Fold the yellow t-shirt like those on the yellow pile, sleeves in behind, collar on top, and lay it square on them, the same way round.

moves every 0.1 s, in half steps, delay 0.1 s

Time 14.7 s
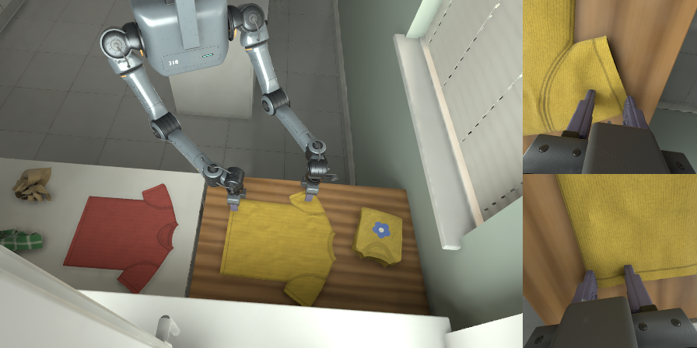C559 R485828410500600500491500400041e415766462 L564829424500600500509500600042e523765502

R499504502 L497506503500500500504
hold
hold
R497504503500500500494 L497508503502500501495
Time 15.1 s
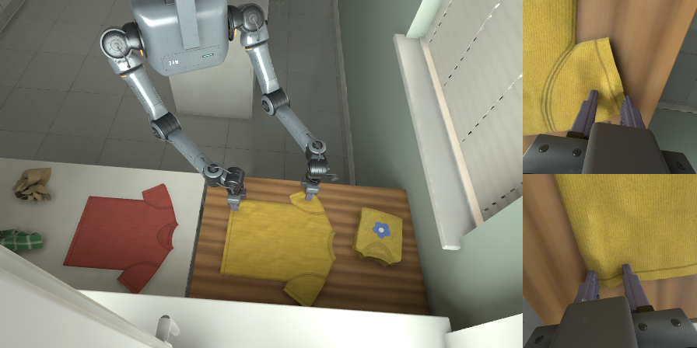C559 R485828410500600500491500400036e415766462 L564829424500600500509500600035e523765502

hold
hold
L497506503
R497506503
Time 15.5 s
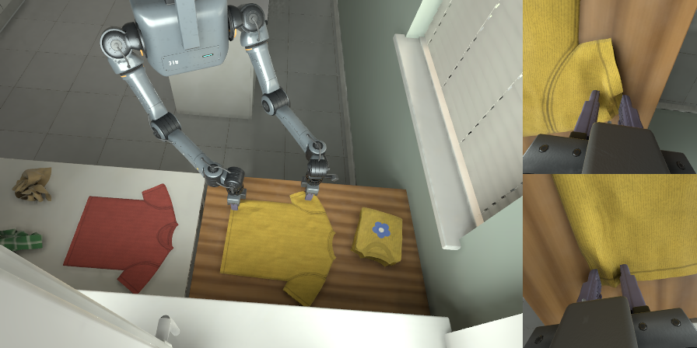C559 R485828410500600500491500400030e414766462 L564829424500600500509500600031e523765501

hold
R497504503500500500495 L497508503500500500495
hold
L499506504
hold
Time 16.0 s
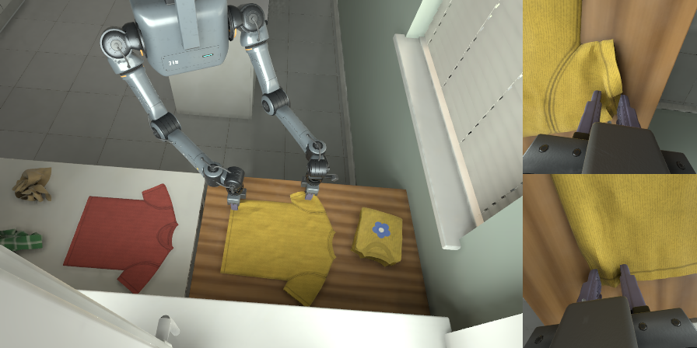C559 R485828410500600499491499400030e414766463 L564829424500600500509500600026e523765502

R497506503
hold
R499504502502500501494 L497506503500498500494
hold
